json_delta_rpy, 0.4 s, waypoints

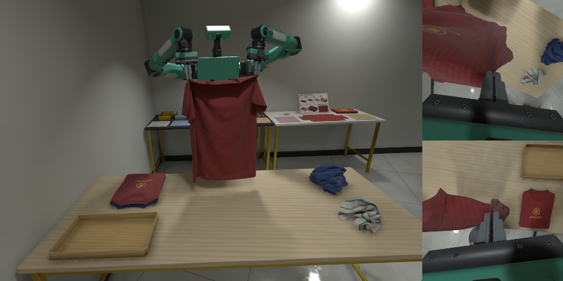R 742 -185 704, 25 7 -97, 22 -98 -2, 4. L 657 179 707, 19 -8 -98, -22 97 -13, 3. Base. Camera 1924 -108 797, -94 2 -35, 3 100 -3

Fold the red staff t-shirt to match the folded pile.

{"right": {"position": {"x": 23.0, "y": 4.8, "z": 1.9}, "rotation": {"roll": -4.5, "pitch": -3.9, "yaw": 13.8}, "grip": 0.01}, "left": {"position": {"x": -68.7, "y": -29.6, "z": 0.6}, "rotation": {"roll": -4.0, "pitch": 3.0, "yaw": 15.0}, "grip": 0.00}, "base": {"forward": 0.2, "left": 0.0, "turn_left": 0.0}}
